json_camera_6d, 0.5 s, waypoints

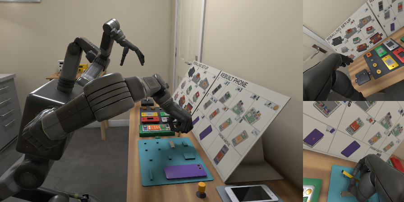R 116 132 784, 1 95 31, 95 9 -30, 0, tips 18 35 106, 19 54 108, 6 45 63, -10 43 56, -22 42 51. L -111 -212 1116, 0 95 31, -99 4 -12, 96, tips 15 12 123, 21 -106 124, 4 -106 125, -13 -107 122, -28 -104 102. Base. Camera 419, 0 -95 -31
{"right": {"position": [0.116, 0.132, 0.784], "rotation": [0.313, -0.302, 0.901, 0.950, 0.089, -0.300], "gripper": 0.000, "thumb": [0.018, 0.035, 0.106], "index": [0.019, 0.054, 0.108], "middle": [0.006, 0.045, 0.063], "ring": [-0.010, 0.043, 0.056], "little": [-0.022, 0.042, 0.051]}, "left": {"position": [-0.111, -0.212, 1.116], "rotation": [0.125, 0.310, -0.942, -0.992, 0.037, -0.120], "gripper": 0.096, "thumb": [0.015, 0.012, 0.123], "index": [0.021, -0.106, 0.124], "middle": [0.004, -0.106, 0.125], "ring": [-0.013, -0.107, 0.122], "little": [-0.028, -0.104, 0.102]}, "base": [0.000, 0.000, 0.000]}

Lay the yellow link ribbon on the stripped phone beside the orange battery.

{"right": {"position": [0.053, 0.114, 0.837], "rotation": [0.853, -0.163, 0.496, 0.522, 0.238, -0.819], "gripper": 0.000, "thumb": [0.018, 0.040, 0.104], "index": [0.020, 0.049, 0.106], "middle": [0.006, 0.045, 0.063], "ring": [-0.011, 0.044, 0.055], "little": [-0.022, 0.042, 0.051]}, "left": {"position": [-0.111, -0.212, 1.117], "rotation": [0.125, 0.308, -0.943, -0.992, 0.037, -0.119], "gripper": 0.096, "thumb": [0.015, 0.012, 0.123], "index": [0.021, -0.106, 0.124], "middle": [0.004, -0.106, 0.125], "ring": [-0.013, -0.107, 0.122], "little": [-0.028, -0.104, 0.102]}, "base": [0.000, 0.000, 0.000]}
